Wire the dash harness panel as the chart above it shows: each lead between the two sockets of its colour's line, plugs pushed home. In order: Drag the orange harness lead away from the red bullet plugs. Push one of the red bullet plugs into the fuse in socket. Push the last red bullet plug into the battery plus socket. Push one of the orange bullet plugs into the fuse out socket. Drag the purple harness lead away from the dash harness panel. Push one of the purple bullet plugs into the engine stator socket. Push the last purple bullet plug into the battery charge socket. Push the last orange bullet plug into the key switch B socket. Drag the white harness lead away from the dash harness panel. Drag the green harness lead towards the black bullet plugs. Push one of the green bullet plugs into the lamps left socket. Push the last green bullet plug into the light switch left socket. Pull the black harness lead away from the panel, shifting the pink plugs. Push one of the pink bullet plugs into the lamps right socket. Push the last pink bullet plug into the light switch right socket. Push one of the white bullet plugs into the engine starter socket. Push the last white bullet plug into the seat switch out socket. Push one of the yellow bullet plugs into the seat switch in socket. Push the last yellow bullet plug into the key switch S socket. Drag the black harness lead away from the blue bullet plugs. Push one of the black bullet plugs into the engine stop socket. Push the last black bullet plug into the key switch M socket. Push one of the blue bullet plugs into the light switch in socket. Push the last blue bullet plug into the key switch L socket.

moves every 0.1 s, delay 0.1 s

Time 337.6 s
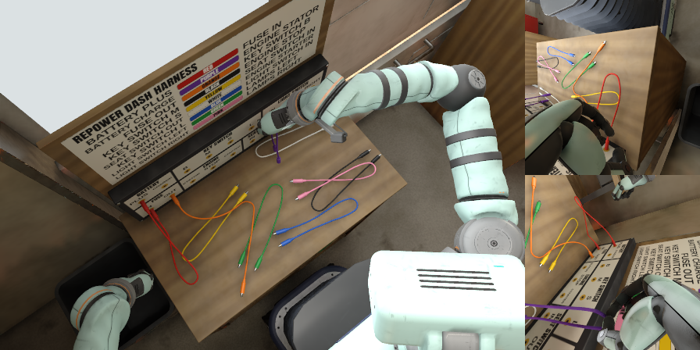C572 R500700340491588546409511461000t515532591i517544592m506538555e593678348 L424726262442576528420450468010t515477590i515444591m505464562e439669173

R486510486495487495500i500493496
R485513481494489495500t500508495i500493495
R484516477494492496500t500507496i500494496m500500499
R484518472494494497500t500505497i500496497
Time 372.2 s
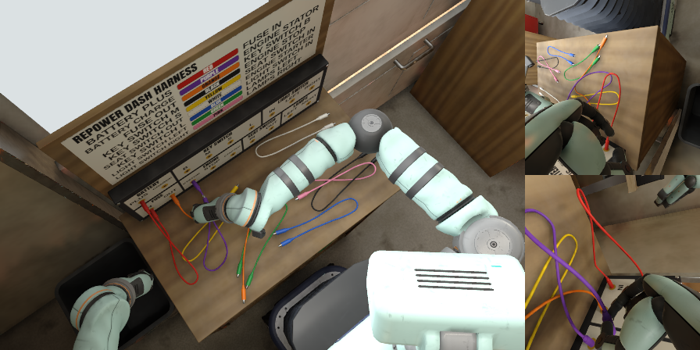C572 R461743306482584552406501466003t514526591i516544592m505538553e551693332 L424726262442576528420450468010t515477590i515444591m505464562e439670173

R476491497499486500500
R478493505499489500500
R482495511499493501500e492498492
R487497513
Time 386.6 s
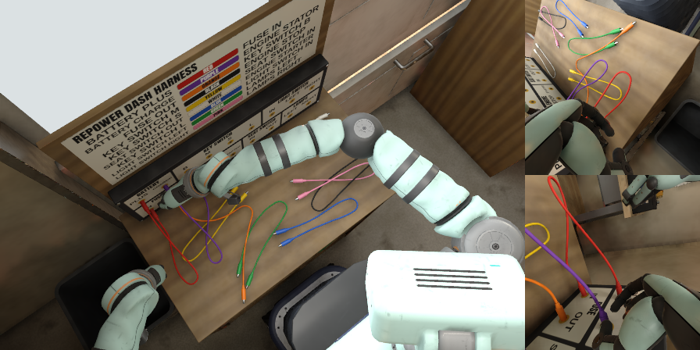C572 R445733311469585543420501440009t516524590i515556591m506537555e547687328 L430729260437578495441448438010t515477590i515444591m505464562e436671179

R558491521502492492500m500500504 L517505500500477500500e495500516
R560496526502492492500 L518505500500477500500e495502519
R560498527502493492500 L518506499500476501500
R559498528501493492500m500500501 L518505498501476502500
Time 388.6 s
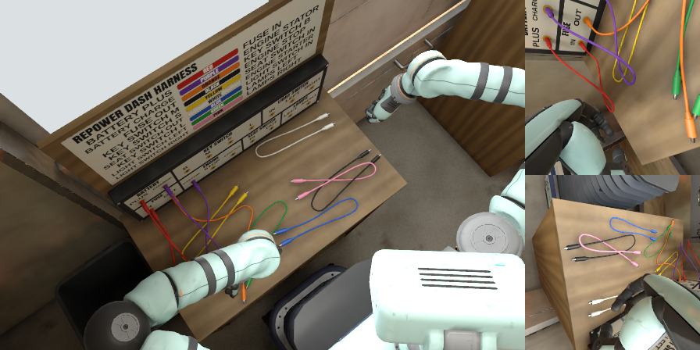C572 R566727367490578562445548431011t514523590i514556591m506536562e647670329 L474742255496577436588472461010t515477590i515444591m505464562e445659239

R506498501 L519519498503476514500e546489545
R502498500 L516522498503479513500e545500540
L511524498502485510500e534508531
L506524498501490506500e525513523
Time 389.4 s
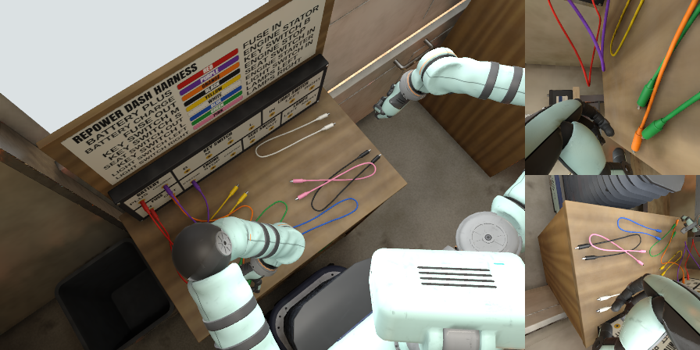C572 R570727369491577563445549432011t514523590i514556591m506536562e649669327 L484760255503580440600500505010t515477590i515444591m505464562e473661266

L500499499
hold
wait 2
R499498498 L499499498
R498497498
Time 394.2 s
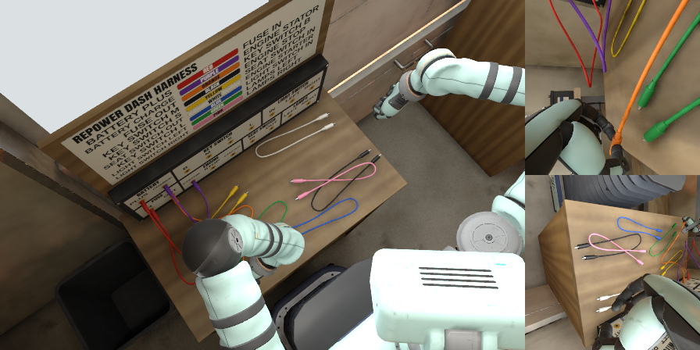C572 R570727369491576564445550433011t514523590i514556591m506536562e649669327 L483757255502579439600500503001t514472590i517453592m505462553e477658267

L495451509495512488500t502488494i500512493e481467467
L494455511494515487500t502486493i501513491e480474467
L493460513493518487500t503485491i502515489
L493466514492520487500t503483490i503516488
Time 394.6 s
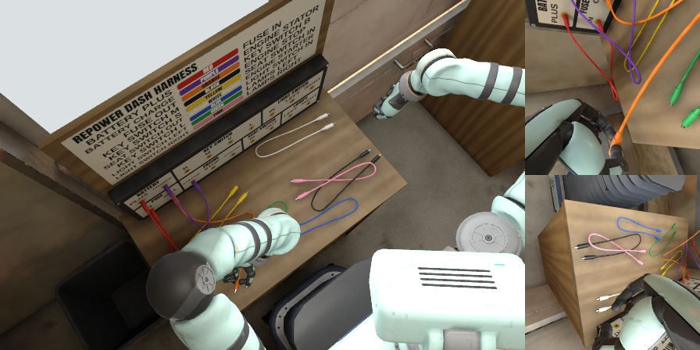C572 R570727369491576564445550433011t514523590i514556591m506536562e649669327 L481737260503574433597481483002t514472591i516453592m505462553e469643253

L493472516492522488500
L493478517492523489500
L493484517493524490500
L492489517493525491500
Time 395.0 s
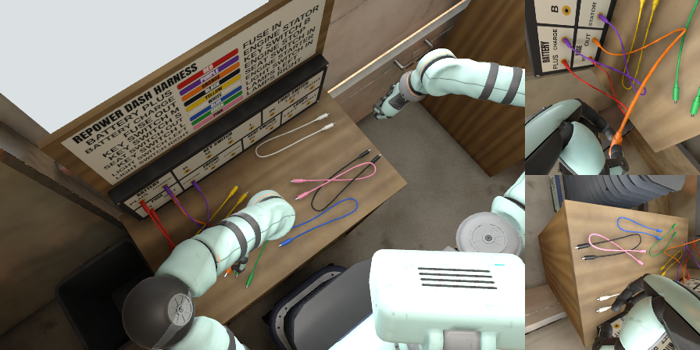C572 R570727369491576564445550433011t514523590i514556591m506536562e649669327 L478726266493567426583463459002t514472591i515453592m505462553e463640245

L492492517493526493500e486515500
L493494517493526494500e486518502
L493497518493526494500
L492498518494526495500
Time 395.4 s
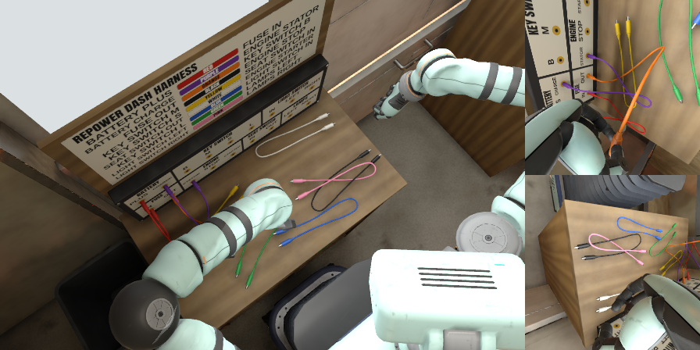C572 R570727369491576564445550433011t514523590i514556591m506536562e649669327 L474722276468560426553447434002t514472591i515453592m505462553e457645244

L493499517495527496500
L493499517496527497500
L492499518497527497500
L492500518497527497500
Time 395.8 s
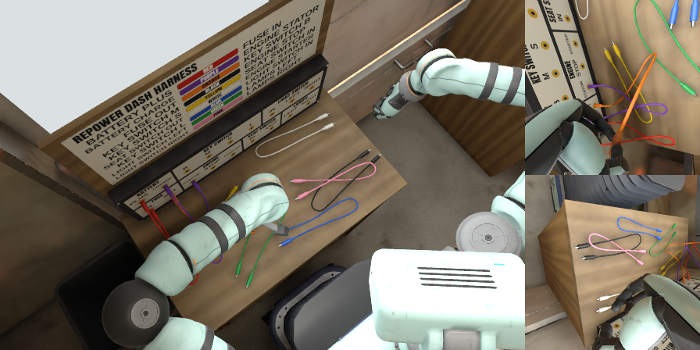C572 R570727369491576564445550433011t514523590i514556591m506536562e649669327 L470722285444557440520439423002t514472591i515453592m505462553e452653244

L493501517497526498500
L493502516498526498500
L493504516499526497500e485529494
L493506516499525497500e485533494
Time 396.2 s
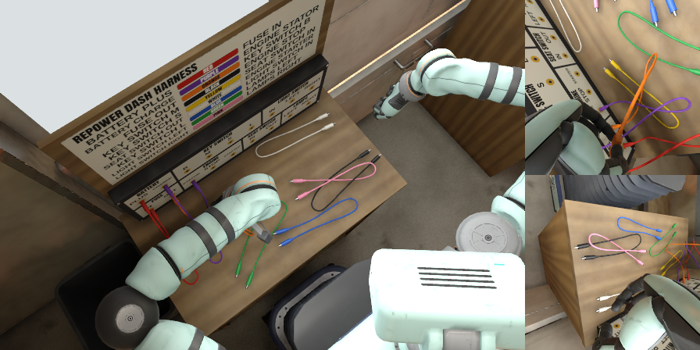C572 R570727369491576564445550433011t514523590i514556591m506536562e649669327 L466723294427558464486435425002t514472591i515453592m505462553e446662242

L493508516500524497500e487531493
L493511516500523496500
L493515515500522495500
L492519515500521495500
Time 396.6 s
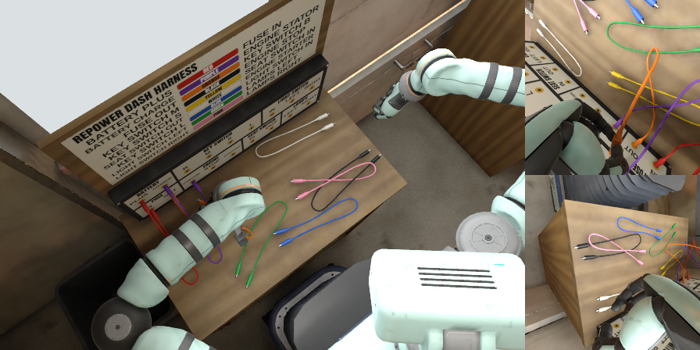C572 R570727369491576564445550433011t514523590i514556591m506536562e649669327 L463728303422562491457436436002t514472591i515453592m505462553e440675239

L490520517500519495500
L488519519501516495500
L487514519501511496500
L487508518500506498500
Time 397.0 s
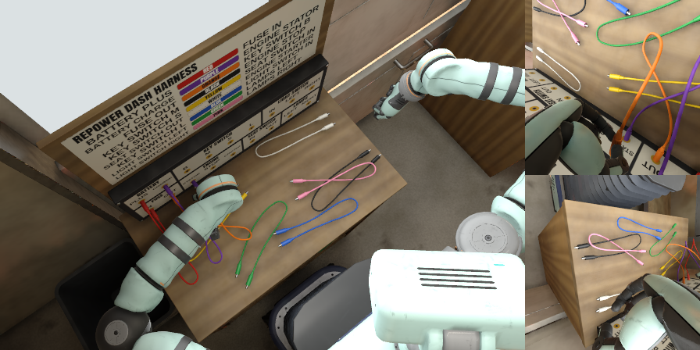C572 R569727369491576564445550433011t514523590i514556591m506536562e649669327 L458737312427568510437440450002t514472591i515453592m505462553e437688236

L491503514
L495500508
L497499503
Lt502487493i503513491
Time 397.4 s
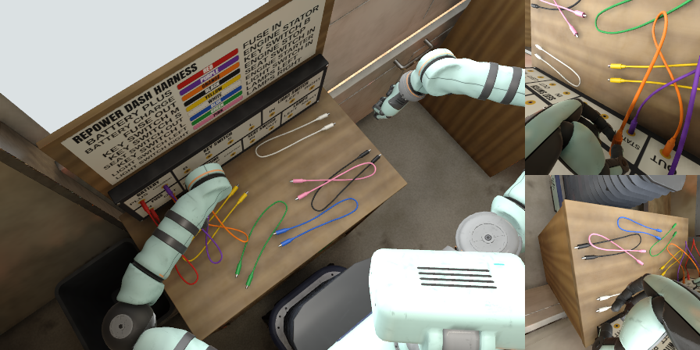C572 R570727369491576564445550433011t514523590i514556591m506536562e649669327 L455739318428568513435441452002t514472591i515453592m505462553e438691238

Lt502491496i502509494m500500499
Lt502492496i502508495
Lt501492496
Lm500500501
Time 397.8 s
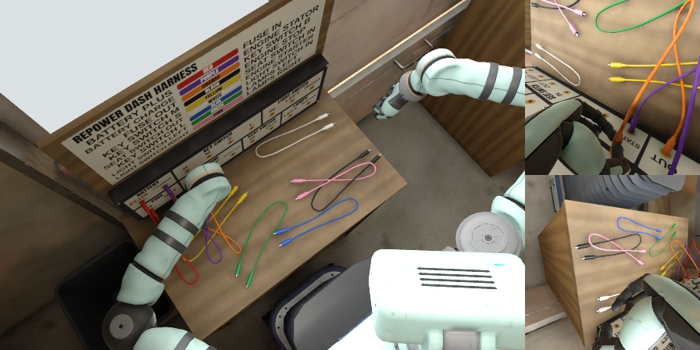C572 R570727369491576564445550433011t514523590i514556591m506536562e649669327 L455739318428568513435441452002t515472591i517453592m505462552e438691238

hold
hold
hold
L500496502503499502500
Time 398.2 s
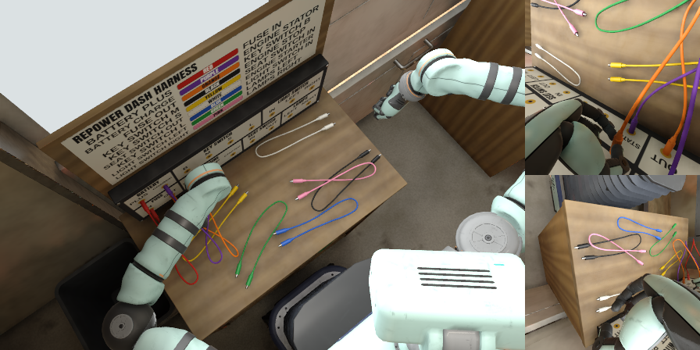C572 R570727369491576564445550433011t514523590i514556591m506536562e649669327 L455739318428568513435441452002t514472591i517453592m505462553e438691238

L500494505506497503500
L499496505504498502500
L497498504
L497498503
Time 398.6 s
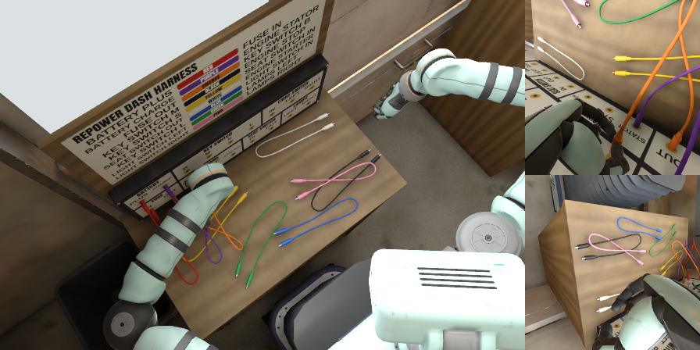C572 R570727369491576564445550433011t514523590i514556591m506536562e649669327 L454738321426566514438442447002t514472590i517453592m505462553e439691239

L497498502
L497498501
L498498501
Lt502492496i500509494
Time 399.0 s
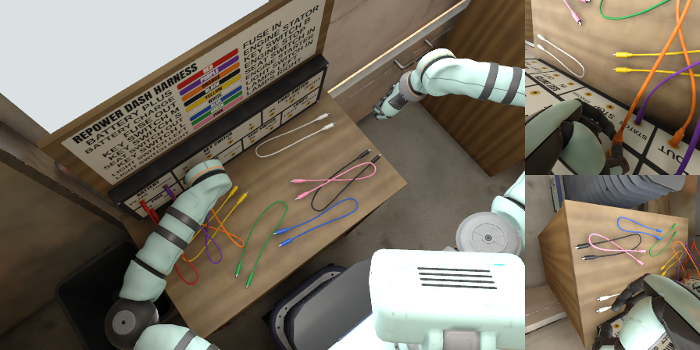C572 R570727369491576564445550433011t514523590i514556591m506536562e649669327 L453737322426566514438442447002t514472590i517453592m505462553e439691240

L498499500t502490495i501511493
Lt502488494i501512492
Lt502486493i503513491
Lt502484492i503515490
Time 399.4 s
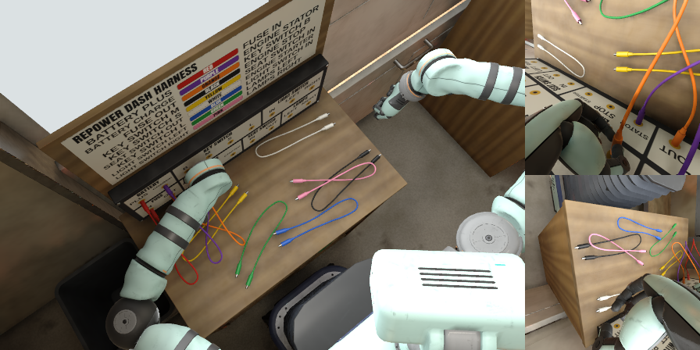C572 R570727369491576564445550433011t514523590i514556591m506536562e649669327 L453737323426566515438442448002t515472591i516453592m505462553e439692240

Lt502483490i503516488
hold
hold
L497498500
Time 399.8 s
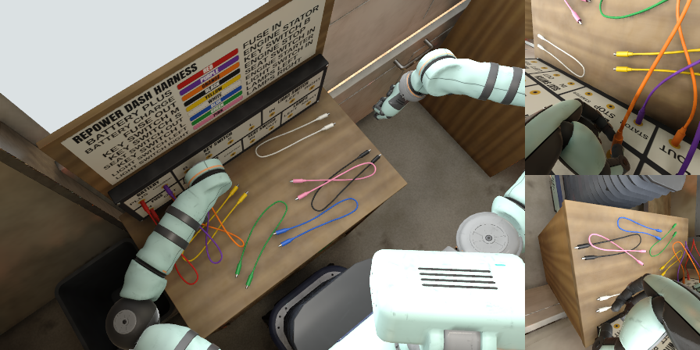C572 R570727369491576564445550433011t514523590i514556591m506536562e649669327 L453737322426565515438442448002t515472591i516453592m505462553e439692240

L496498500
L496498501
L495498502
L494498502
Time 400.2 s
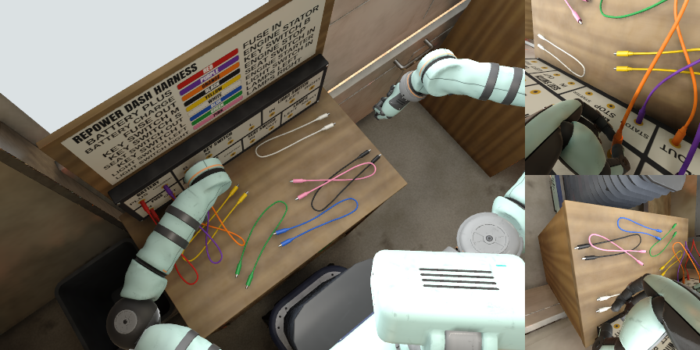C572 R570727369491576564445550433011t514523590i514556591m506536562e649669327 L453737323426566515438442448002t515472591i516453592m505462553e440692240

L494498502
L493498503
L493498503
L493498503
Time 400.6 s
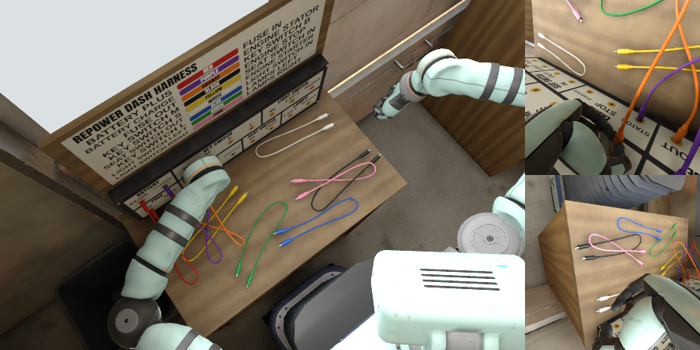C572 R570727369491576564445550433011t514523590i514556591m506536562e649669327 L452737324426566515438442448002t517472591i516453591m505462553e440692241

L493499503
L493499503
hold
Lt499483490i503515491
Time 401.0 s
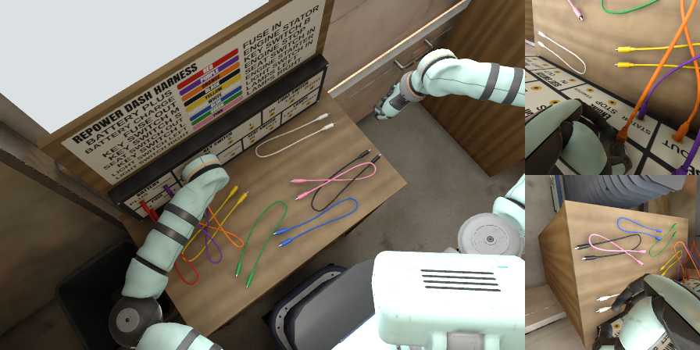C572 R570727369491576564445550433011t514523590i514556591m506536562e649669327 L452737325426566515438442448002t518472591i516454590m505462553e440692241

hold
hold
L496499500
L497499500t499482489i503514493
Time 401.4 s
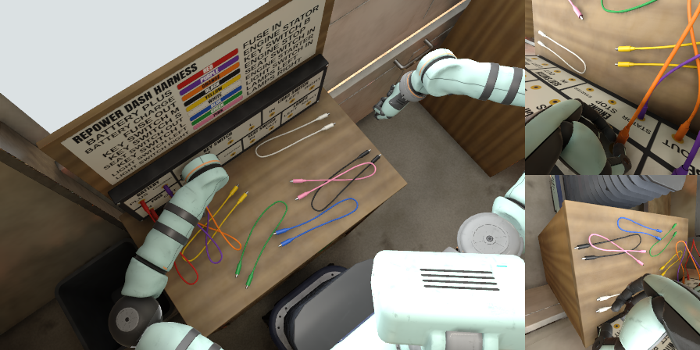C572 R570727369491576564445550433011t514523590i514556591m506536562e649669327 L452737325426566514438442447002t517472591i516454589m505462553e440692241

hold
L496499501
L495499503
L494499504
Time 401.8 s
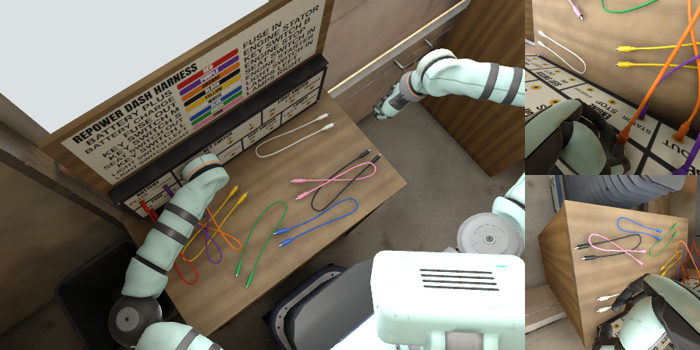C572 R570727369491576564445550433011t514523590i514556591m506536562e649669327 L452737325426566514438442447002t516472591i516454590m505462553e440692242

hold
hold
hold
Lt502486492i502509495
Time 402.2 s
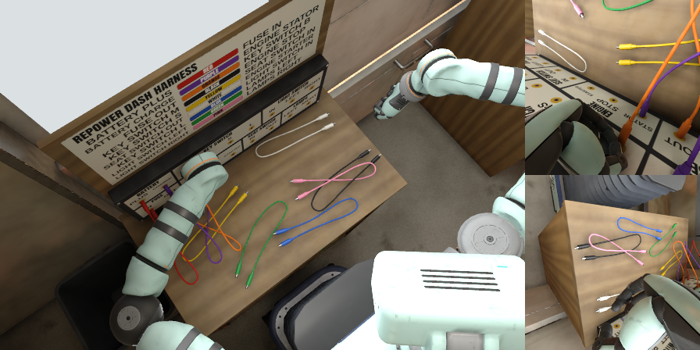C572 R570727369491576564445550433011t514523590i514556591m506536562e649669327 L451736326426565515438441448000t515468589i517460588m505462553e441692242

Lt502488494i502509495
Li502510495
L495501501t502487493i502511494
Lt503486493i503512493
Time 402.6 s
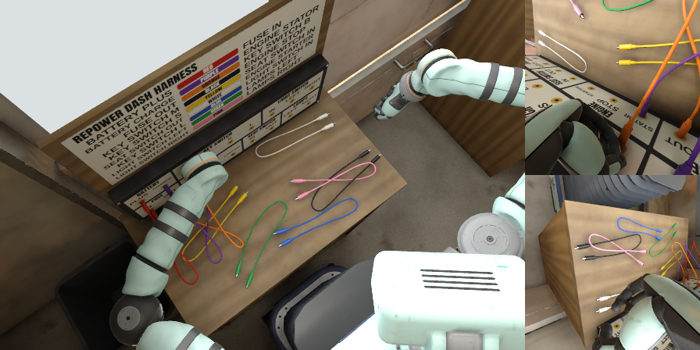C572 R570727369491576564445550433011t514523590i514556591m506536562e649669327 L451736326426565515438442448000t514467588i517460589m505462553e441692242

L495501500t503485492i503512492
Li503513492
Lt503484491m500500499
Li503513491
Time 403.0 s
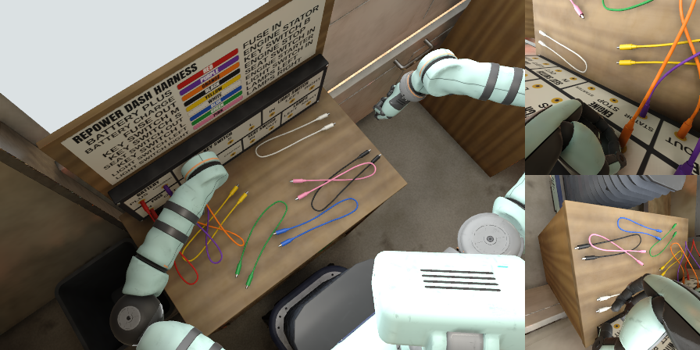C572 R570727369491576564445550433011t514523590i514556591m506536562e649669327 L451736326426565515438442448000t514466589i517460589m505462553e441692242

hold
hold
Lm501500500
hold
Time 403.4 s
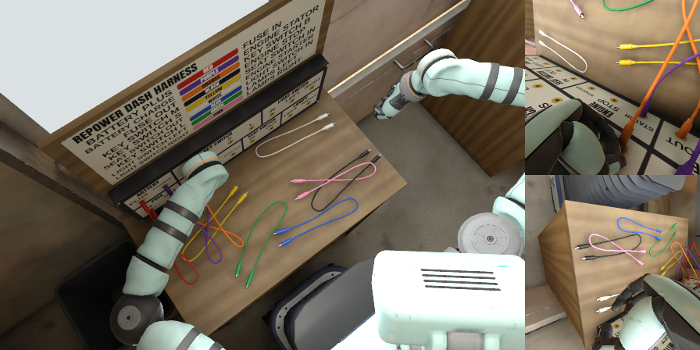C572 R570727369491576564445550433011t514523590i514556591m506536562e649669327 L451736326426565515438442448000t514466589i517460589m505462552e441692242

hold
L496501499t503486492i503511492m500500501
L496501498t501495497i500501498m500502503
Lt500506501i498489501m500502506
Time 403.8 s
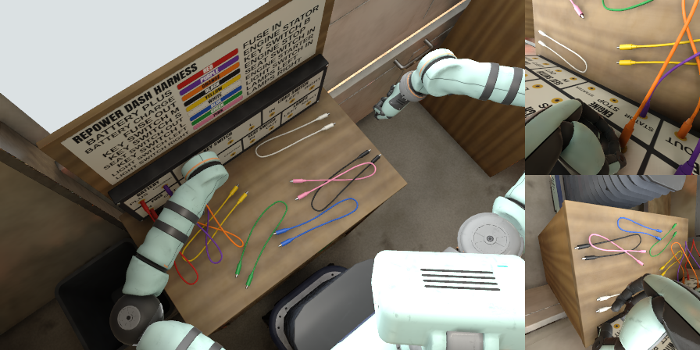C572 R570727369491576564445550433011t514523590i514556591m506536562e649669327 L451736326426565515438441448000t514466589i517460590m505462552e441692242

Lt500511501i498485502m500501509
L497501498t500510502i498486503m500499508
L498501499t500507501i498489502m500498506
Li499496501m500498505
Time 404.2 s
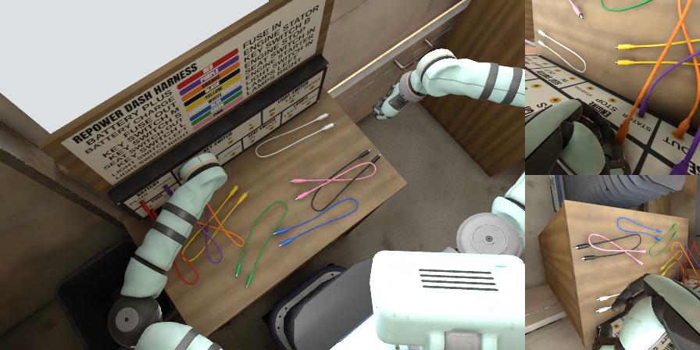C572 R569727368491576564445550433011t514523590i514556591m506536562e649669327 L451737325426565515438442448008t514475590i515446591m505464560e440692241

Li500499500
Li500501500m500498504
hold
Li500501500m500499502
Lm500499501
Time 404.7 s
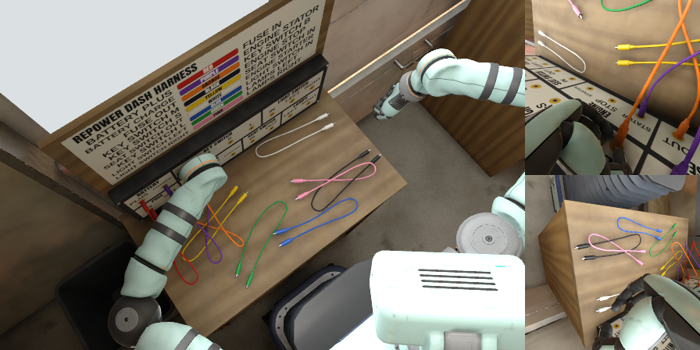C572 R570727369491576564445550433011t514523590i514556591m506536562e649669327 L451737325426565515438442448011t514477590i514444592m505463564e440692241

hold
L500500498m500499500
L501501495499500500500
L502501493499502499500m500500499
L503500492499502499500
L503500491499501499500m500501499
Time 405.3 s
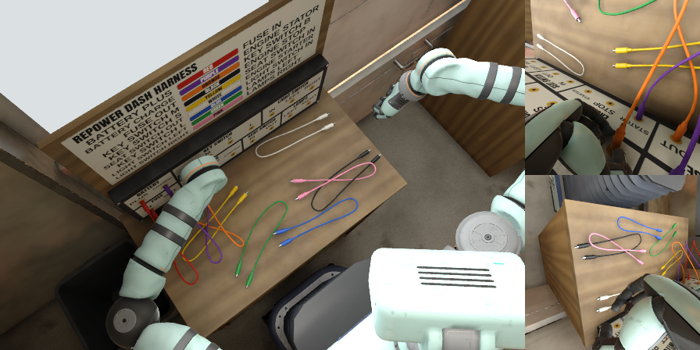C572 R570727369491576564445550433011t514523590i514556591m506536562e649669327 L452738324427566516436442450012t514477590i514444592m505463564e440692240

L503500492499501499500m500501499
L502500495
hold
hold
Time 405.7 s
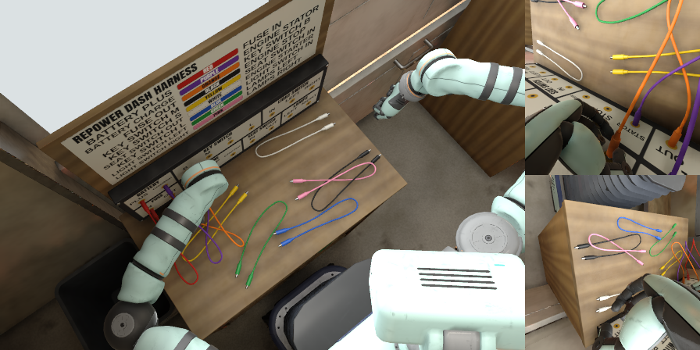C572 R570727369491576564445550433011t514523590i514556591m506536562e649669327 L453738321427567516435442451011t514477590i514444592m505464563e439692239

hold
L500498498500501500500
hold
L501498498499501500500
L501499497
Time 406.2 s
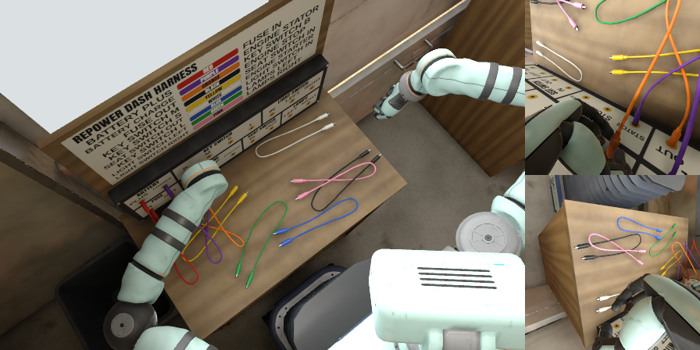C572 R570727369491576564445550433011t514523590i514556591m506536562e649669327 L453738321428567516435441452011t514477590i514444592m505464563e439692239

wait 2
L500498499
hold
Lt500497500i500503500
Lt501495500i501505500
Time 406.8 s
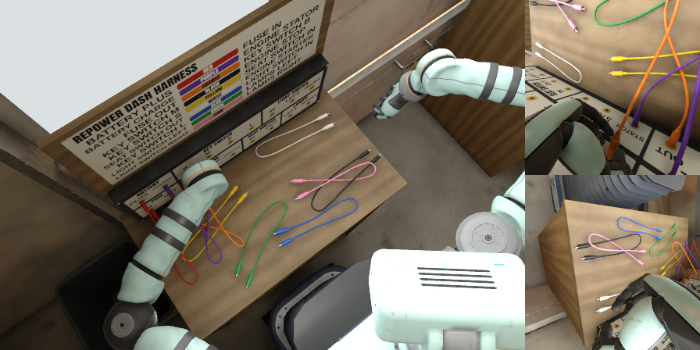C572 R570727369491576564445550433011t514523590i514556591m506536562e649669327 L453738321428567516435441453011t514477590i514444592m505464563e439692239

Li501505500
Lt500497500i500505500
Li500505500
Lt500499500i501505500
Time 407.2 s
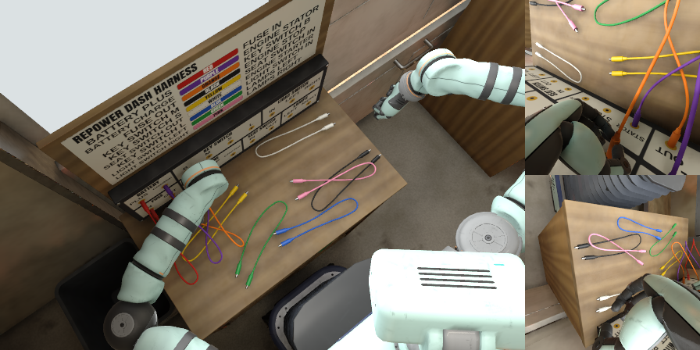C572 R570727369491576564445550433011t514523590i514556591m506536562e649669327 L453738321428567516435441453004t515473591i515449592m505464563e439692239

Lt500498500i500500499
Lt500497500i500499499
Lt501495497i501507496m500500499
Lt501490494i502514493m500500497
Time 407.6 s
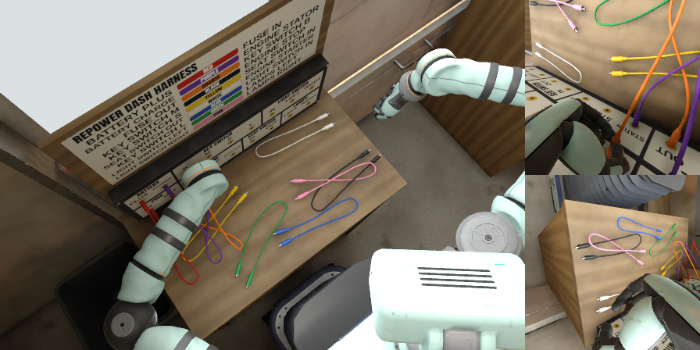C572 R570727369491576564445550433011t514523590i514556591m506536562e649669327 L453738321428567516435441453002t515471591i515450592m505464563e439692239

Lt501490493i503514492
Lt501490494i502512493m500500497
Lt501488493i501513493m500500497
Lt502487493
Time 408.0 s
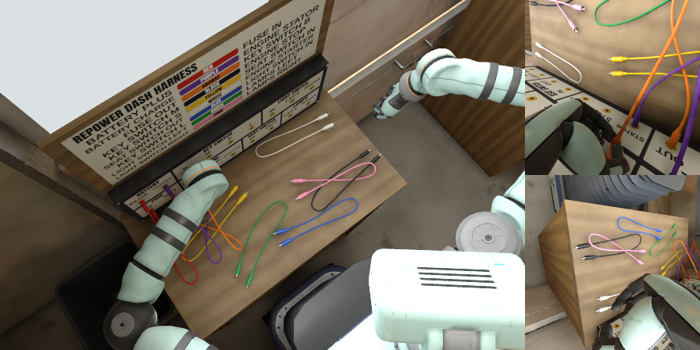C572 R570727369491576564445550433011t514523590i514556591m506536562e649669327 L453738321428567516435441453001t514472590i515453591m505464559e439692239

Lm500500497
Lt502485491i503514491
Lt503483490i504516490m500500497
Lt503482489i504516489
L499497500m500500498
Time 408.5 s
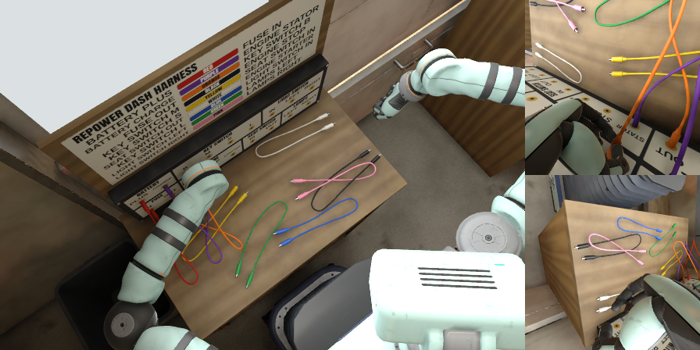C572 R570727369491576564445550433011t514523590i514556591m506536562e649669327 L453738321428567516435441453001t514472591i515453592m505464556e439692239

L499496502m500499498
L498496503
L496497503
L495497503
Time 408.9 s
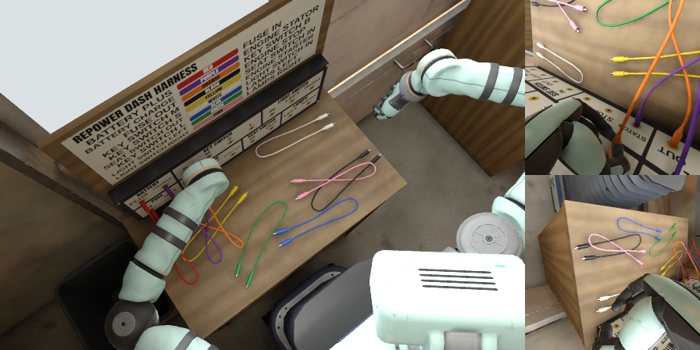C572 R570727368491576564445550433011t514523590i514556591m506536562e649669327 L453738322428567516435441453002t516472590i515453592m505463553e439692240

L495498503
L494499504
L494499504
hold
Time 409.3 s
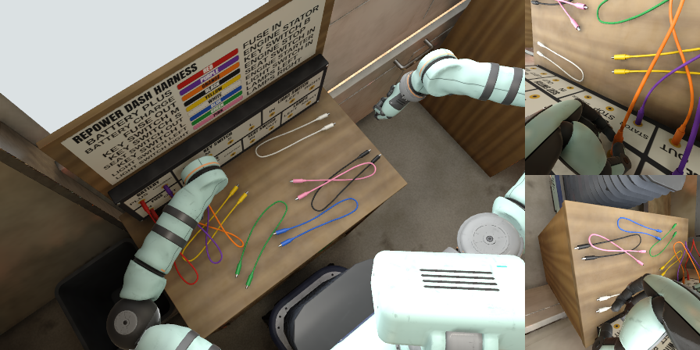C572 R570727368491576564445550433011t514523590i514556591m506536562e649669327 L453737323428567516434441453002t517472590i515453592m505463553e440692240

hold
hold
hold
hold
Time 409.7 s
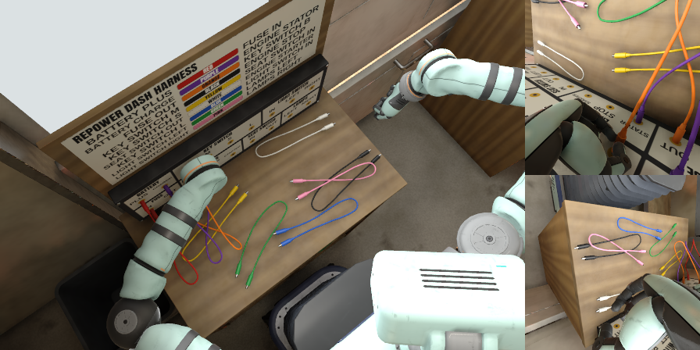C572 R570727369491576564445550433011t514523590i514556591m506536562e649669327 L452737323428567516435441453001t517471590i515453592m505463553e440692241

L497498500
L498498500
L498498501
L497498502
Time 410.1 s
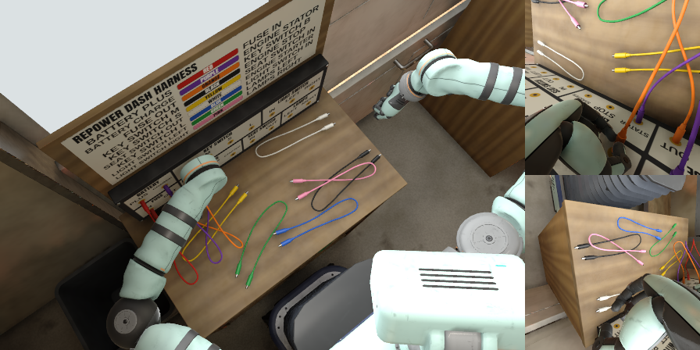C572 R570727369491576564445550433011t514523590i514556591m506536562e649669327 L452737323428567516435441453001t517471590i515453592m505463553e440692241

L496498503t499483489m500499500
L495498504
L495499504
hold
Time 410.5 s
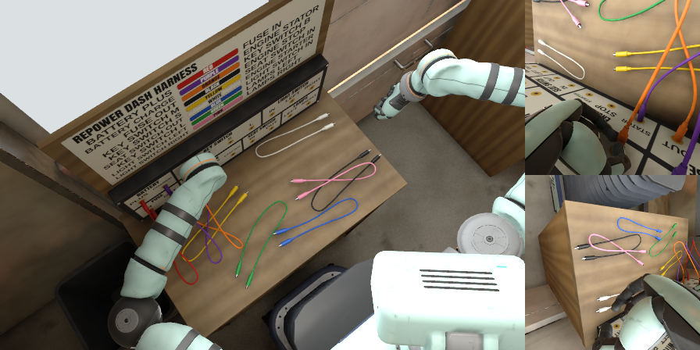C572 R570727368491576564445550433011t514523590i514556591m506536562e649669327 L452737324428567516435441453001t517471590i516454591m505462553e440692241

hold
hold
Lt501487493i502512493
hold
